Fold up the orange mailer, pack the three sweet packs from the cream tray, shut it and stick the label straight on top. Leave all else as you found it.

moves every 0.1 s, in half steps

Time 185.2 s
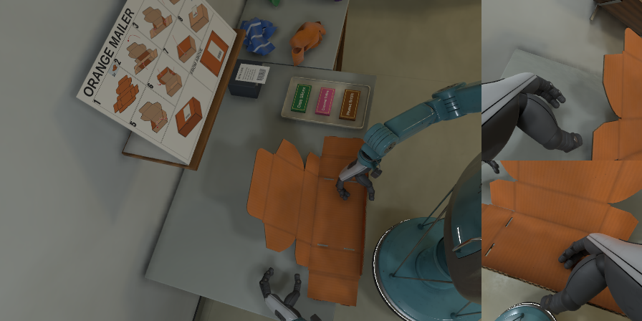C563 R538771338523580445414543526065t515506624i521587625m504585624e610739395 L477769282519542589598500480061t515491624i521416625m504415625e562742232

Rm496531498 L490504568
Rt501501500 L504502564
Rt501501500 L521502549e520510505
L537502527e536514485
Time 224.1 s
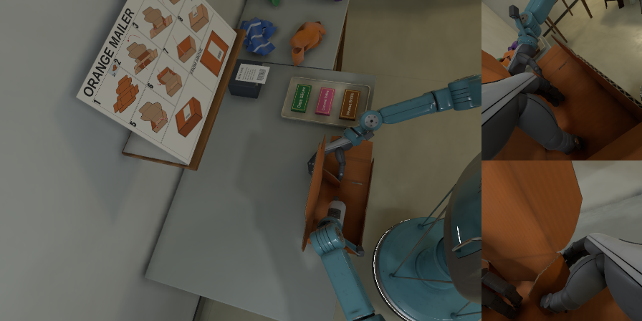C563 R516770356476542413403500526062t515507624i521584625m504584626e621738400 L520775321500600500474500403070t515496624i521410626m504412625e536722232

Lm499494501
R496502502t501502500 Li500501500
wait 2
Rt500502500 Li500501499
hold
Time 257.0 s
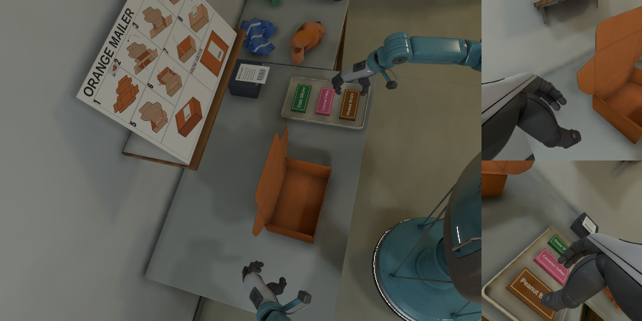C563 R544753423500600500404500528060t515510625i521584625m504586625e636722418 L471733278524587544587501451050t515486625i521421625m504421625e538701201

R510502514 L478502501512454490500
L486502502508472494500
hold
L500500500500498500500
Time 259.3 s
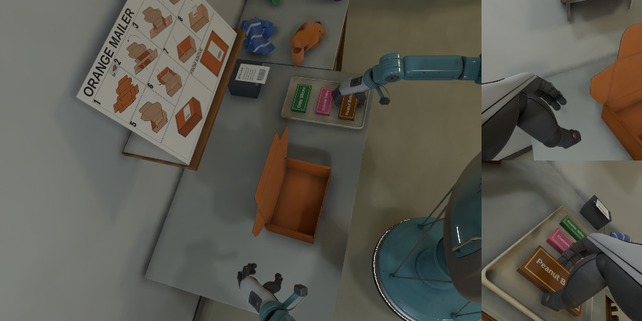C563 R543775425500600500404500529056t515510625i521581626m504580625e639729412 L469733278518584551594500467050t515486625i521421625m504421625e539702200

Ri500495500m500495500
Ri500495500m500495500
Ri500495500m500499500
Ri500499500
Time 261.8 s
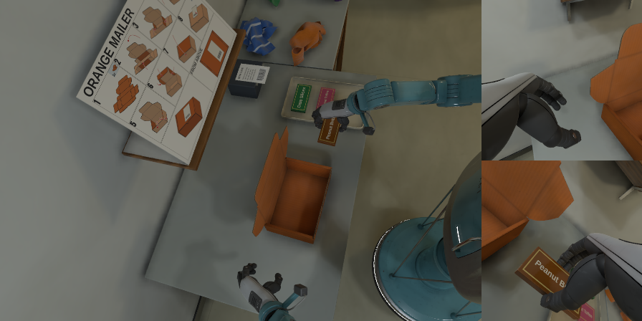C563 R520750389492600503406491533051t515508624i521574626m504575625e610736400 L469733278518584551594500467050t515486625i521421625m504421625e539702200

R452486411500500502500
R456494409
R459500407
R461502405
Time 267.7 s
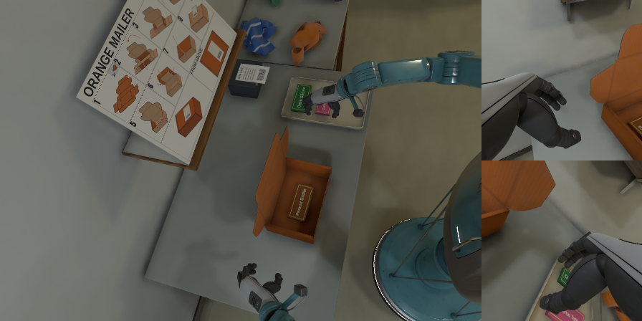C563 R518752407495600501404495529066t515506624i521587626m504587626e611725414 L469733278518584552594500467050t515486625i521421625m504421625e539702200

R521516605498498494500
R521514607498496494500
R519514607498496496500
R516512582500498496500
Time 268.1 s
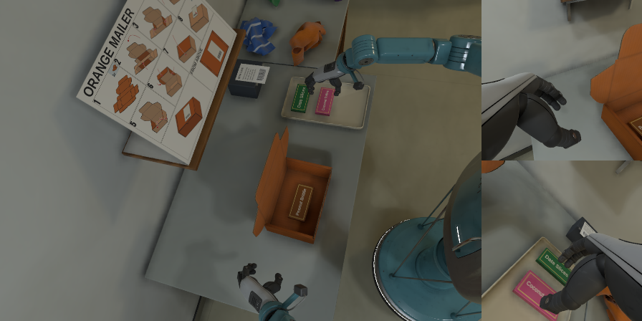C563 R522755429499600500404500527066t515506624i521587626m504587626e617719421 L469733278518584552594500467050t515486625i521421625m504421625e539702200

R509506540500500498500
hold
hold
hold
R500536496500502500500t500502500i500501500
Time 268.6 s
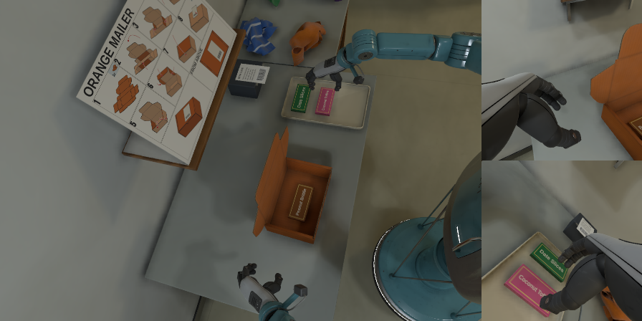C563 R523755432500600500404500527066t515506624i521587626m504587626e618718422 L469733278518584551594500467050t515486625i521421625m504421625e539702200

R500570494500504500500t500506500i500498500m500498500
R500578496500504500500t500502500i500500499
R500564498502504500500t500504500i500499500
R500552498t500498500
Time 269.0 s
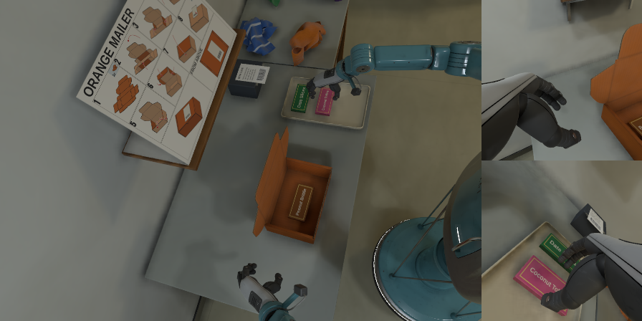C563 R523769431500600500404500529061t515510624i521586625m504586626e618723418 L469733278518584551594500467050t515486625i521421625m504421625e539702200

R500538498
R500522500
Rt500499500
hold
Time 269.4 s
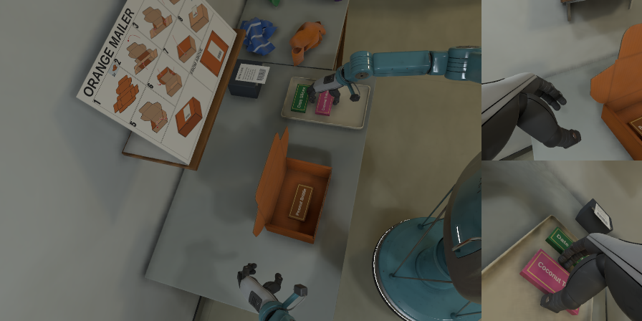C563 R522775431500600500404500530063t515508624i521586626m504585626e618724416 L469733278518584551594500467050t515486625i521421625m504421625e539702200

hold
Rt500505500i500497500m500495500
hold
Rt500505500i500497500m500495500
Rt500504500i500496500m500495500
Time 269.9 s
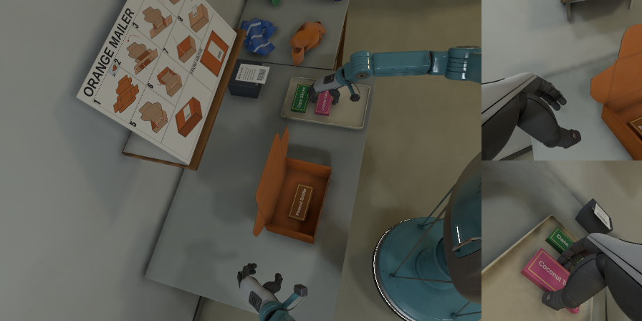C563 R523775431500600500404500530054t515512624i521583626m504580626e618724417 L469733278518584551594500467050t515486625i521421625m504421625e539702200

Rt500504500i500496500m500494500
Rt500504500i500496500m500494500
Rt500499500i500495500m500500499
Ri500494500
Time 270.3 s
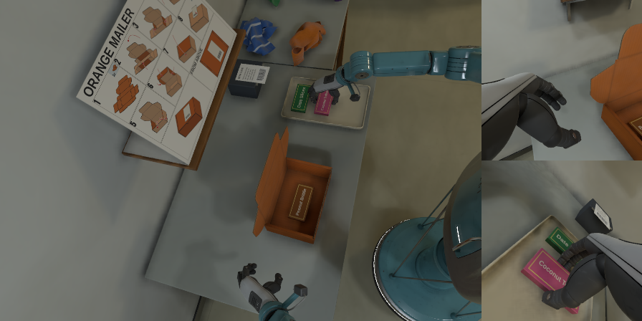C563 R522775431500600500404500530050t515513625i521578626m504578625e618724417 L469733278518584551594500467050t515486625i521421625m504421625e539702200

Ri500494500
Rt500505500i500498500m500497500
Rt500510499i500497499m500496500
Rt501514499i499495499m500495500
Rt501512499
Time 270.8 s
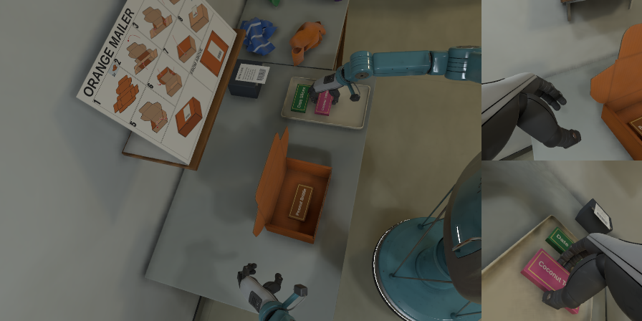C563 R523775431500600500404500530048t515513624i522576626m504576625e618724417 L469733278518584551594500467050t515486625i521421625m504421625e539702200

Rt501512499i499493499m500495499
hold
hold
R500474500
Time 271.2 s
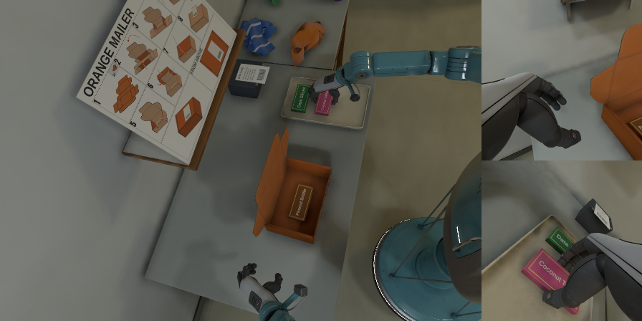C563 R522775431500600500404500530047t516514625i521576626m504576625e618724417 L469733278518584551594500467050t515486625i521421625m504421625e539702200

R500446496
R496430484500500502500
R495432466
R488444436500502504500
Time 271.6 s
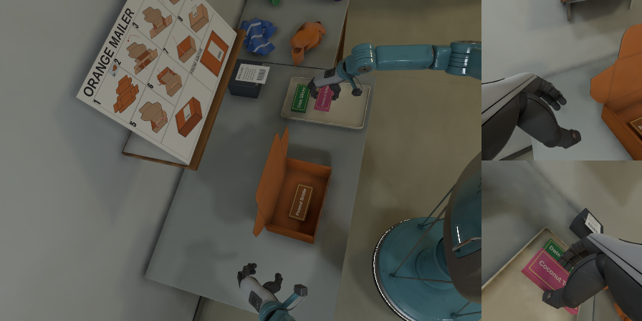C563 R522762427499600500405499530047t516514625i521576626m504576625e618722419 L469733278518584551594500467050t515486625i521421625m504421625e539702200

R482460409502502506500
R481470395502502506500
R481470393502502504500
R481472391502502506500e461522469
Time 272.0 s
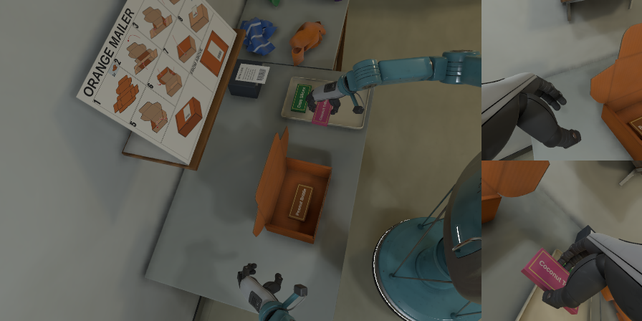C563 R518755406495600502405495531047t516514625i521576626m504576625e613726414 L469733278518584551594500467050t515486625i521421625m504421625e539702200

R481472393502502506500
R479476393502500504500
R475478393500500504500t499512499i500493499
R471488393
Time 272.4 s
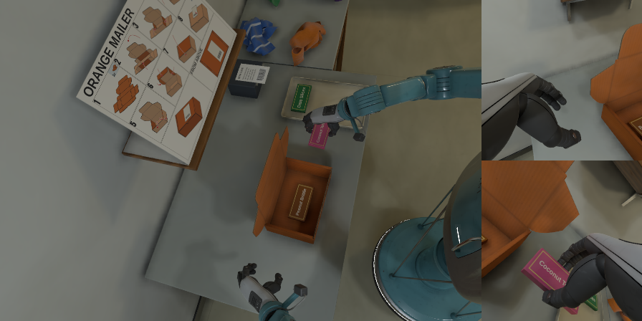C563 R514749384491600503406491532047t516514625i521576626m504576625e602731404 L469733278518584551594500467050t515486625i521421625m504421625e539702200

R467494395
R463500395
R461504395500500498500
R461508395
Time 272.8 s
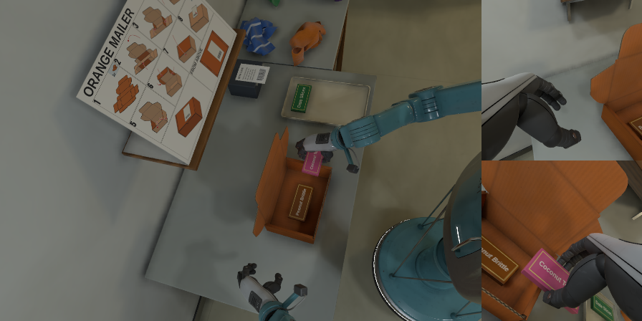C563 R506749361492600503406491533047t515514625i521576626m504576625e589733389 L469733278518584551594500467050t515486625i521421625m504421625e539702200

R461508397498500498500
R461506397e448484427
R463504403
R478504439500498500500
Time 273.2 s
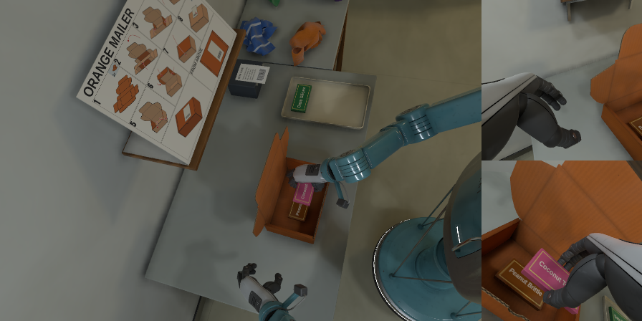C563 R498750339493600502406493533047t515514625i521576626m504576625e578731373 L469733278518584551594500467050t515486625i521421625m504421625e539702200

R493502478
hold
hold
hold
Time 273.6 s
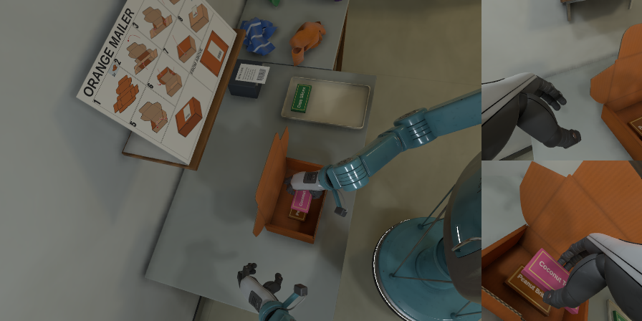C563 R497751336493600502406493532047t515514625i521576626m504576625e577730371 L469733278518584551594500467050t515486625i521421625m504421625e539702200

hold
R496526504498502496500t501512499i500493499
R490552504498502492500
R488564504496502492500
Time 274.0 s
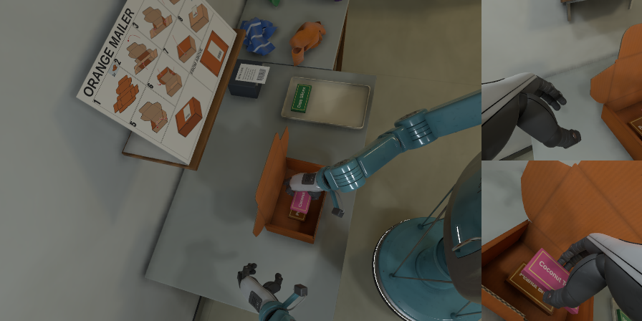C563 R496756337496600502406496533047t515514625i521576626m504576625e578731370 L469733278518584551594500467050t515486625i521421625m504421625e539702200

R490560502496500494500
R494550502498500496500
R496542502
R498534500
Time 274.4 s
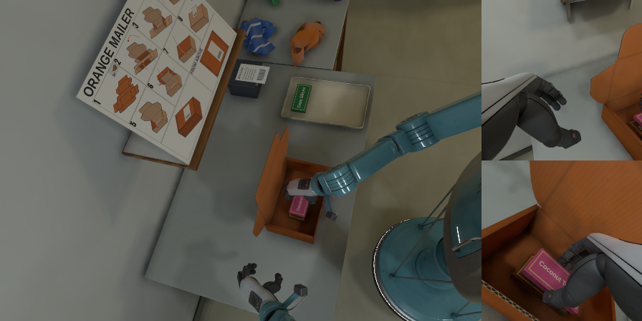C563 R495767337499600500406500533047t515514625i521576626m504576625e579732369 L469733278518584551594500467050t515486625i521421625m504421625e539702200

R500528500
R500516500500500500500
hold
hold
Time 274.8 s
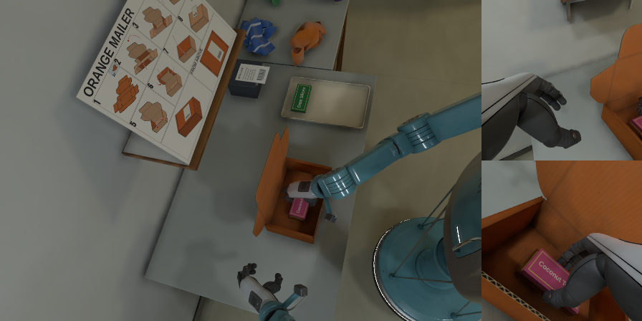C563 R495771337500600500406500533047t515514625i521576626m504576625e580733368 L469733278518584551594500467050t515486625i521421625m504421625e539702200

hold
Rt501506499i500497499m500497499
Rt499500500i500499500m500499500
Rt500499500i500501500m500501500
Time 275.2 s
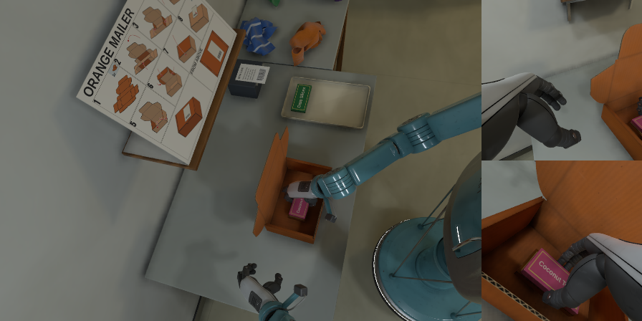C563 R495771337500600500406500533048t515513625i521576625m504576625e580733368 L469733278518584551594500467050t515486625i521421625m504421625e539702200

Rt500499500i500502500m500502500
Rt500499500i500503500m500503500
Rt500498500i500503500m500503500
Rt500495500i500507500m500506500
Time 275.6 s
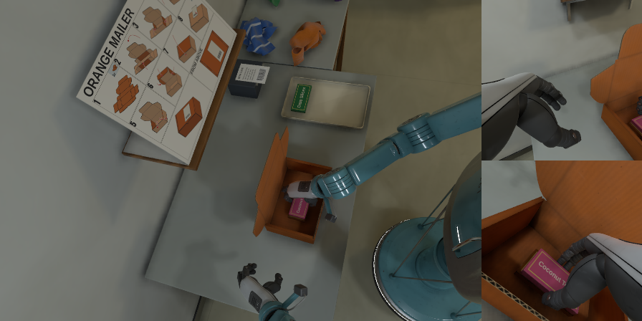C563 R495771337499600500406499533053t515511625i521579626m504579625e580733368 L469733278518584551594500467050t515486625i521421625m504421625e539702200

Rt500497500i500505500
hold
hold
Rt500501500m501501500
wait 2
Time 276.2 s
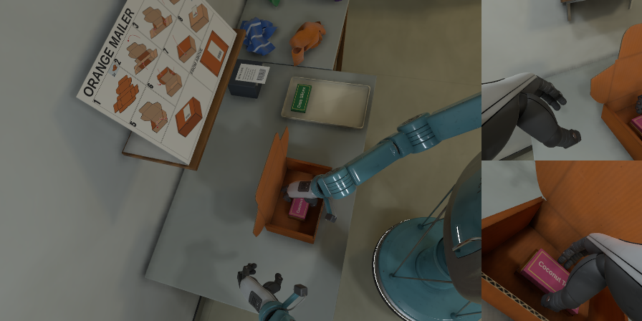C563 R495771337499600500406500533060t515509625i521584626m504585625e580733368 L469733278518584551594500467050t515486625i521421625m504421625e539702200

R504468500t500497500i500503500m500503500
R508434498500500502500e490490512
R516414496504500508500e492492516
R526414501506500512500e500498518
